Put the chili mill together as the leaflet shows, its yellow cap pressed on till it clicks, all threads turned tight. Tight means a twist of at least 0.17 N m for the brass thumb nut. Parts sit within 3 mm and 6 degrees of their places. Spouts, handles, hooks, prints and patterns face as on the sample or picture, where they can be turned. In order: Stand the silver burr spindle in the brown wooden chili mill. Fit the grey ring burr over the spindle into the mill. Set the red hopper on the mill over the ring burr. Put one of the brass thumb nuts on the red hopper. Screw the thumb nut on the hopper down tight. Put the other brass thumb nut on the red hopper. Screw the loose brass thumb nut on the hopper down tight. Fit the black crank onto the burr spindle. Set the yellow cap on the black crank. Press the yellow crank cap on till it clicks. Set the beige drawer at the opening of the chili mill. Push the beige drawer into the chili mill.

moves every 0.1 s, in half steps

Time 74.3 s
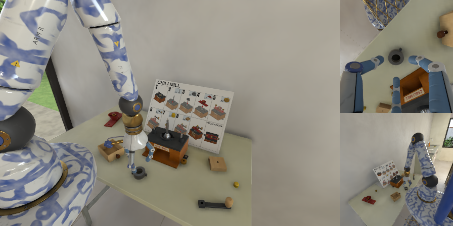C528 R476613361501600502514498599063t500460647i534519647m466520646e454473341

hold
R500500500
hold
R502502500
R502512500500500502500
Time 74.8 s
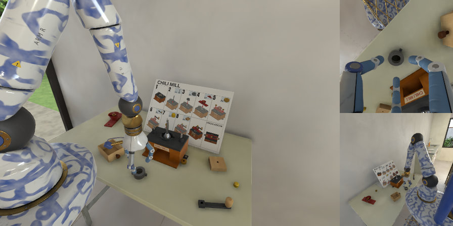C528 R476614361501600502514498599063t500460647i534519647m466520646e455474342

R504526501t500503500i497499500m502499500
R504540502498500502500i497498499m503498499
R504546502t500508498i490494498m509495498
R504540501t500501500i499500500m500500501
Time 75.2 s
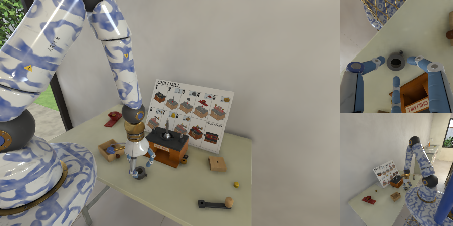C528 R476622362500600501514499599054t500464646i530517646m470518646e461480347

R500530500t500506499i493496499m506496499
R498514500t500499501i503502501m498501501
R500504500498500500500
Rt500497501i504502501
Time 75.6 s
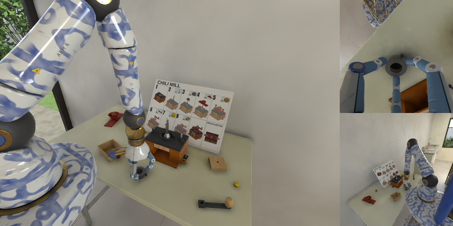C528 R476626362500600500514500599052t500466646i529517646m471517646e464483350

Rt500505500i497498500m504498500
Rt500505500i494497500m506496500
Rt500506500i496497500m504498500
Rt500501500i499499500m501500500
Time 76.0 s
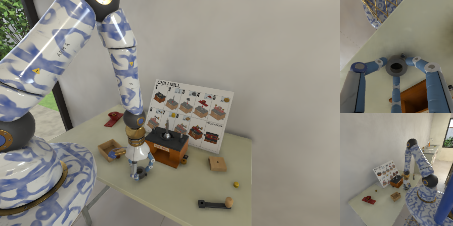C528 R477626362500600500514500599047t500469647i528516647m473516647e464483351

Rt500507497i492495497m508496497
Rt500513495i485491494m515491494
Rt500516494i480489491m519488491
hold
hold
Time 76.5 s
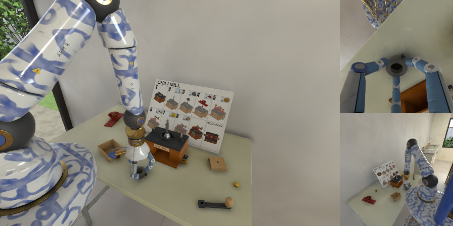C528 R477626362500600500514500599044t500470646i526516646m474514646e464483351

R500498500i482489492m519490492
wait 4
R500498500
hold
hold
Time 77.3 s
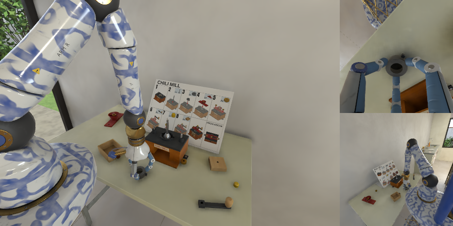C528 R477626362500600500514500599044t500470646i526515646m474515646e464483351

R500480502
R502460502
R505436507502504500500
R510416513500508500500
